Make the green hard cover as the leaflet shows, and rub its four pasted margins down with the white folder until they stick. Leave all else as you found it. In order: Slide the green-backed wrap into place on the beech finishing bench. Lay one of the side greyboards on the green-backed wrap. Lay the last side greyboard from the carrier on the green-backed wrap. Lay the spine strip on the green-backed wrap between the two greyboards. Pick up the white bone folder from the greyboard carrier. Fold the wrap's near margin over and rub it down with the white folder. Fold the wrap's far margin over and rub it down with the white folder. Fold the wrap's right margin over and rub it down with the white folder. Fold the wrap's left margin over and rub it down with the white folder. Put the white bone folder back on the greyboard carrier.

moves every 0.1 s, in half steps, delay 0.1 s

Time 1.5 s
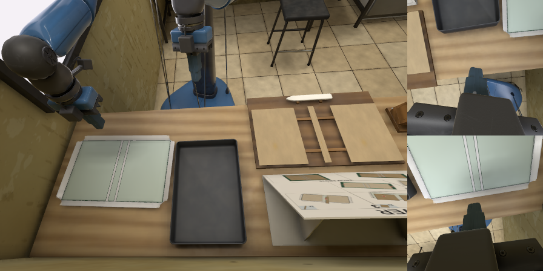C561 R419613322500600501400500501000e415558404 L487604354500593463405512529000e517587440

R506496479 L504492499
R499500496
hold
hold
hold
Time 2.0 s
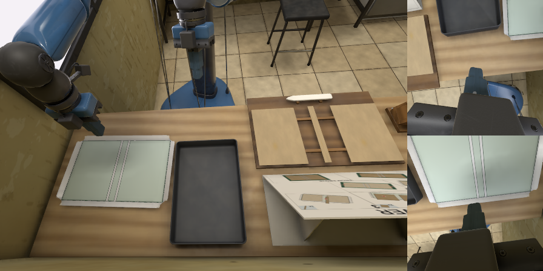C561 R420612318500600500400500499000e416551398 L488603354500592461405513529000e517587441

hold
R500508500e500506498 L500506500e500508502
R500520500e500518498 L500520500e500520502
R500532500e500532500 L500532502e500534502
R500542500e500540500 L500542500e500540502
R500552500e500540500 L500552500e503540506
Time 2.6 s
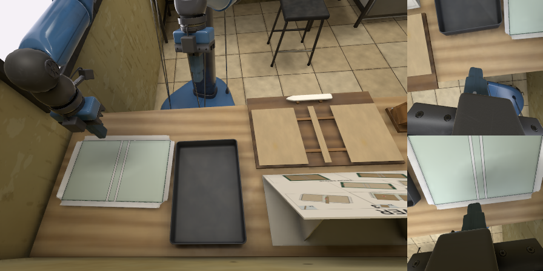C561 R420617318500600500400500499000e416555398 L488607354500592461405513529000e517591441

R500548500e500538500 L500548500e503540506
R500538500e500538500 L500538500e500540502
R500532500e500538500 L500534500e500540498
R500536502e500540500 L500536500e500540500
R500538500e500538500 L500538500e500540500
